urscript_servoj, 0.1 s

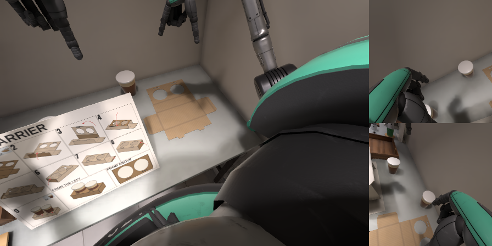R joints 39 42 4 98 73 -104 -13, 478 -317 346, -11 16 -98, 81 59 0, 71, tips 15 -12 123, 15 105 124, 6 44 75, -10 40 66, -21 39 60. L joints 85 12 -60 96 46 -107 65, 493 -44 406, 0 0 -100, -100 2 0, 70, tips 15 11 123, 15 -103 124, 6 -44 75, -10 -40 67, -21 -39 60. Torso joints 329. Base. Head -36 54. Camera 80 -43 593, 44 -34 -83, -59 -81 3
servoj([0.6893, 0.7357, 0.0643, 1.7136, 1.2746, -1.8236, -0.2343]) # right
rq_move(66) # right
set_thumb([0.015, -0.012, 0.123]) # right
set_index([0.015, 0.105, 0.124]) # right
set_middle([0.006, 0.044, 0.075]) # right
set_ring([-0.010, 0.040, 0.066]) # right
set_little([-0.021, 0.039, 0.060]) # right
servoj([1.4825, 0.2033, -1.0505, 1.6794, 0.8098, -1.8639, 1.1284]) # left
rq_move(70) # left
set_thumb([0.015, 0.011, 0.123]) # left
set_index([0.015, -0.103, 0.124]) # left
set_middle([0.006, -0.044, 0.075]) # left
set_ring([-0.010, -0.040, 0.067]) # left
set_little([-0.021, -0.039, 0.060]) # left
set_torso([0.329])
set_base([0.000, 0.000, 0.0000])
set_head([-0.6276, 0.9429])

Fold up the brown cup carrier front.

servoj([0.6249, 0.7862, 0.0174, 1.6926, 1.3479, -1.7404, -0.3259]) # right
rq_move(87) # right
set_thumb([0.015, -0.010, 0.124]) # right
set_index([0.015, 0.103, 0.125]) # right
set_middle([0.006, 0.043, 0.075]) # right
set_ring([-0.010, 0.041, 0.066]) # right
set_little([-0.020, 0.039, 0.060]) # right
servoj([1.4411, 0.2427, -1.1172, 1.8020, 0.8476, -1.7724, 1.1159]) # left
rq_move(116) # left
set_thumb([0.015, 0.000, 0.124]) # left
set_index([0.015, -0.088, 0.122]) # left
set_ring([-0.010, -0.040, 0.066]) # left
